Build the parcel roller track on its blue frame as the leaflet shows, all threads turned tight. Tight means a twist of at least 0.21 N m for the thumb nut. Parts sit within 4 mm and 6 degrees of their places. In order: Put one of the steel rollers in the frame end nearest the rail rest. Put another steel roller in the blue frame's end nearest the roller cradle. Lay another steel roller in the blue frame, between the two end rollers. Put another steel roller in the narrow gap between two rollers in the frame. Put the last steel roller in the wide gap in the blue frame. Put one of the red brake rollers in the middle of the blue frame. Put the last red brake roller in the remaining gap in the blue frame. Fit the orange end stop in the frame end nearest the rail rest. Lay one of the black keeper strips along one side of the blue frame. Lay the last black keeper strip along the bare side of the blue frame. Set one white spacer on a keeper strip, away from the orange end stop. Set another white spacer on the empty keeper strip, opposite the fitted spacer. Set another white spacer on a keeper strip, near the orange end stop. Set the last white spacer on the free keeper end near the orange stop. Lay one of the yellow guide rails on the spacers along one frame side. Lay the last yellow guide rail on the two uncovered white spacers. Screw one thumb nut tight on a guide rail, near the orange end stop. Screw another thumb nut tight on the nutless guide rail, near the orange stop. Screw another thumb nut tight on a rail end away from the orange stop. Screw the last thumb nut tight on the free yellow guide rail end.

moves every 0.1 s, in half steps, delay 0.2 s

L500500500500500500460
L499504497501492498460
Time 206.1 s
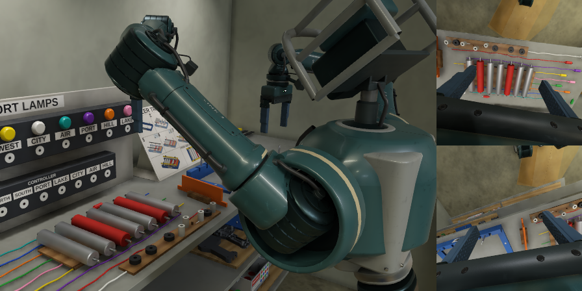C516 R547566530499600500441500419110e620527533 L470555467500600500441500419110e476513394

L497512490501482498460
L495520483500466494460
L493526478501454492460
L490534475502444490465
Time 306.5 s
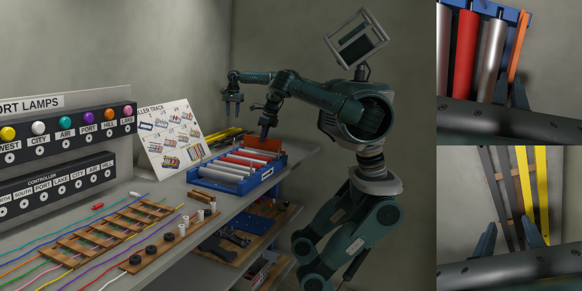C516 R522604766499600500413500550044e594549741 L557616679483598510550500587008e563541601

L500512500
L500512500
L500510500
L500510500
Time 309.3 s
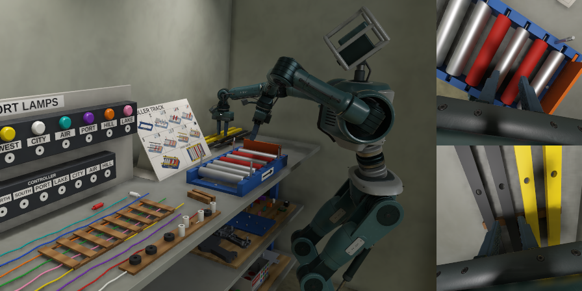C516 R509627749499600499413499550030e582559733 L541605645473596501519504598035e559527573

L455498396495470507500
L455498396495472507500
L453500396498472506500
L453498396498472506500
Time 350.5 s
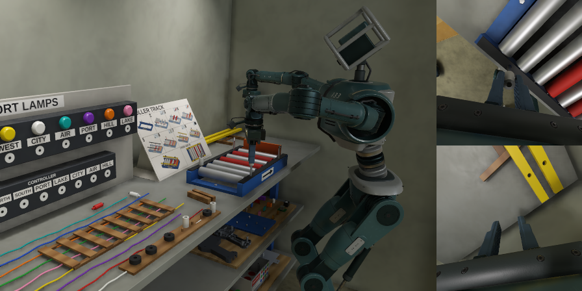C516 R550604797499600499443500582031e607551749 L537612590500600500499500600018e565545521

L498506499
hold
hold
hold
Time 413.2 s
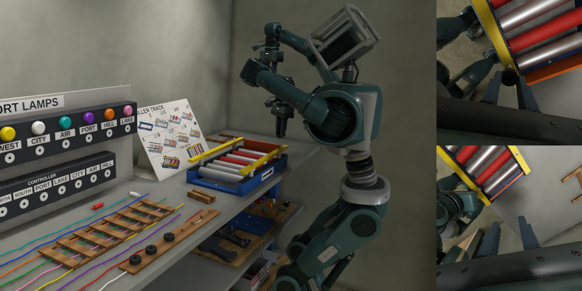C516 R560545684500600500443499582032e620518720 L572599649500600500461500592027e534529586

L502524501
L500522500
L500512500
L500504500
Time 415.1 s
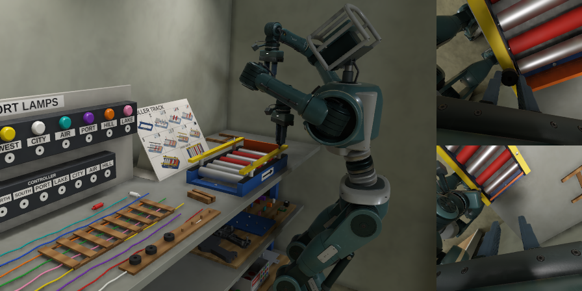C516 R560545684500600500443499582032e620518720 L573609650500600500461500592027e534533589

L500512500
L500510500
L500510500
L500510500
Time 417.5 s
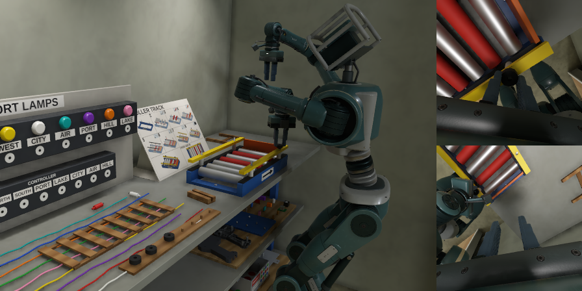C516 R560545684499600500443499582032e620518720 L572612649500600500600500510027e529545588

L499502497498606499500
L499502497498606499500
L498502499498606499500
L498502499498606499500
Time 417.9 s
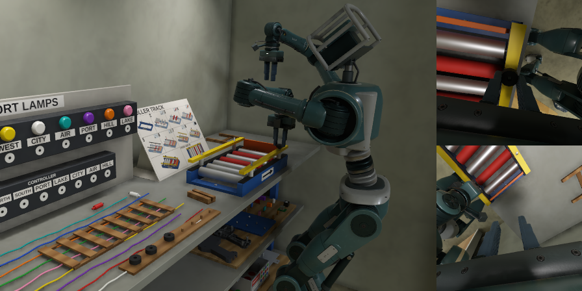C516 R560545684500600500443499582032e620518720 L572612649500600500578500437027e529549588

L498502499500606500500
L498502499498604499500
L498502499498606499500
L498502499500606500500
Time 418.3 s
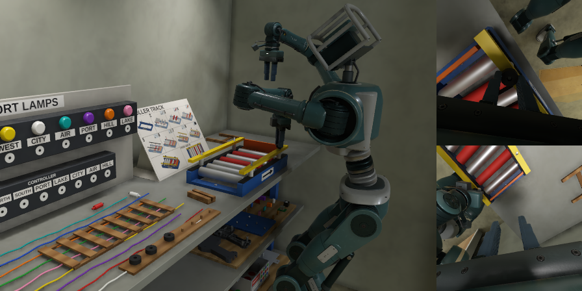C516 R560545684499600500443499582032e620518720 L572612650500600500511500401027e528552588

L500502500499606502500
L500502500500606500500
L500502500500604500500
L500502500500604500500
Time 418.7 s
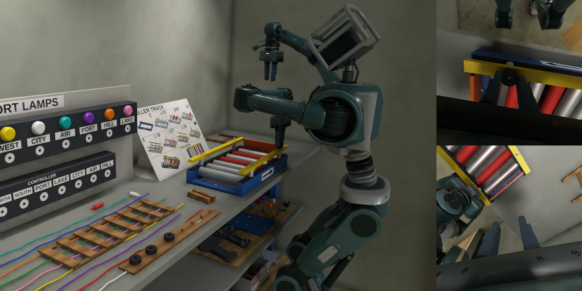C516 R560545684499600500443499582032e620518720 L572612650500600500437500422027e528554589

L500502500500606500500
L500502500499606502500
L500502500500598500500
L500502500500562500500
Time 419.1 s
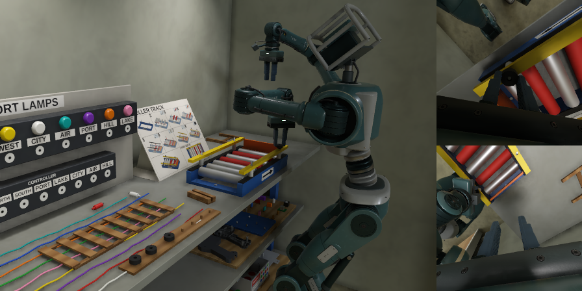C516 R560545684499600500443499582032e620518720 L572612650500600500401500488027e528556589

hold
hold
hold
L500502500499500502510
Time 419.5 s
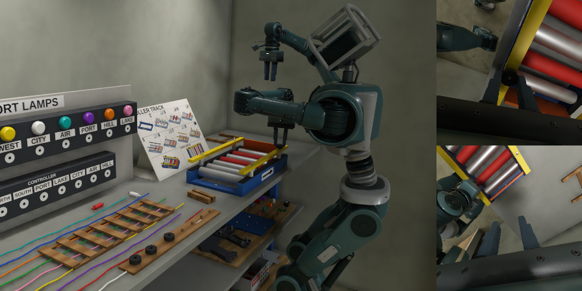C516 R560545684499600500443499582032e620518720 L573612650500600500406500535027e528556589

L500502500500500500509
hold
hold
L501502498500492500500
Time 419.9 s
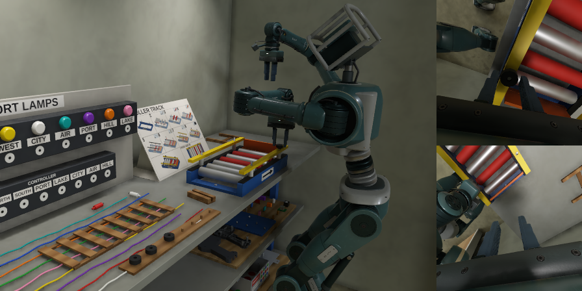C516 R560545684500600500443499582032e620518720 L572612650500600500406500535036e528556589

L499508496499480502500
L499510496499456502500
L499504497500424500500
L500500500500404500500
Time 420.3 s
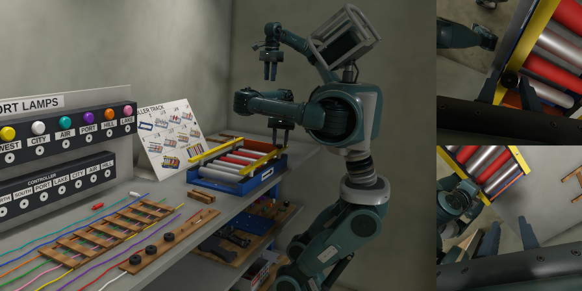C516 R560545684500600500443499582032e620518720 L572614649499600500403499525036e528557589

L500500500500398500500
L500500500500396500500e502486501
L500500500500396500500
L499500502500398500500
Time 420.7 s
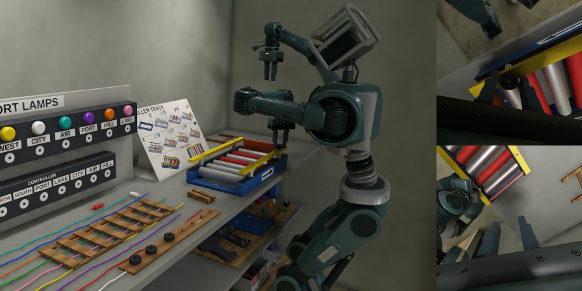C516 R560545684500600500443499582032e620518720 L572614649500600500410500457036e528556589

L500500500500398500500
L500500500500396500500
L500500500500396500500
L500500500500396500500
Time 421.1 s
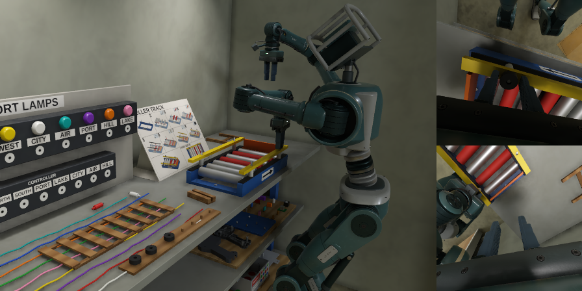C516 R560545684500600500443499582032e620518720 L572614649500600500465499406036e528554589

L500498500499396502500
L500498500499398502500
L500500500502398501500
L500502500502396501500
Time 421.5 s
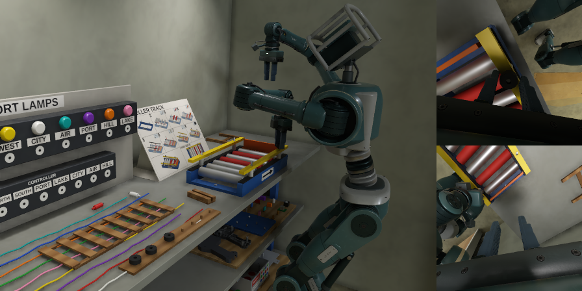C516 R560545684500600500443499582032e620518720 L572614649500600499540499408036e528552589

L500500500500396500500
L500500500500398500500
L500500500500398500500
L500500500500396500500
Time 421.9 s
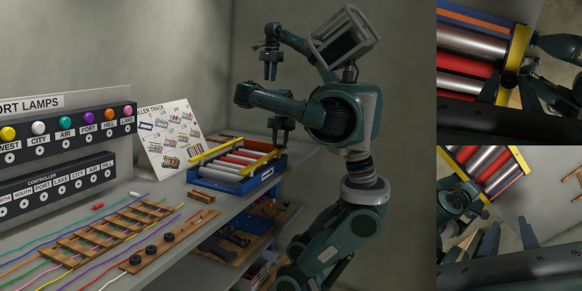C516 R560545684500600500443499582032e620518720 L572614649500600500592500461036e529550589

L500500500500396500500
L500500500500396500500
L500500500500396500500
L500500500500396500500e508476503
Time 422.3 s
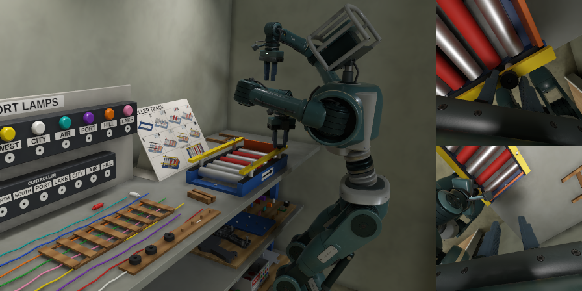C516 R560545684500600500443499582032e620518720 L572614649500600500593500536036e529548589

L500498500500396500500
L500498500500398500500
L500500500500398500500
L500500500500396500500
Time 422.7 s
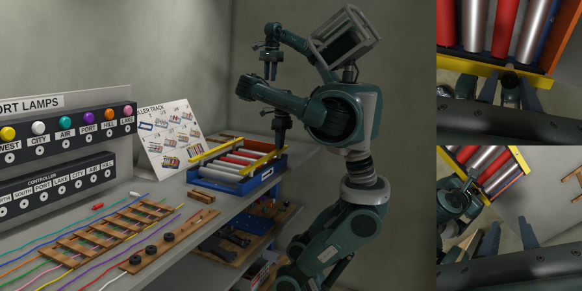C516 R560545684499600500443499582032e620518720 L572614649500600500542500591036e530543589

L500500500500396500500
L500500500500418500479
L500500500500456500500
L500500500500510500500
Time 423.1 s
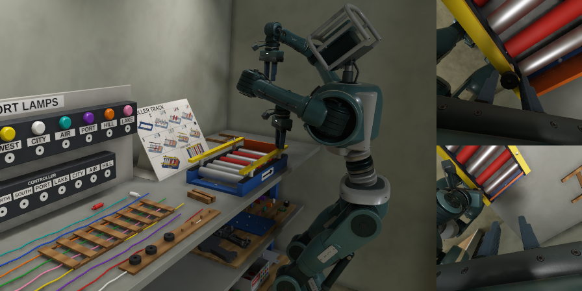C516 R560545684500600500443499582032e620518720 L572614649500600500469500595036e531540589

L500500500498564499500
L500500500498596499500
L501500498500606500500
L501500498500606500500
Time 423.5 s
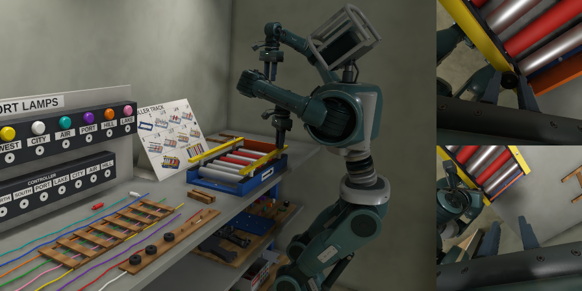C516 R560545684500600500443499582032e620518720 L572614649500600500488500599027e531540589

L501500498500608500500
L501500498500608500500
L501500498500608500500
L501500498500608500500
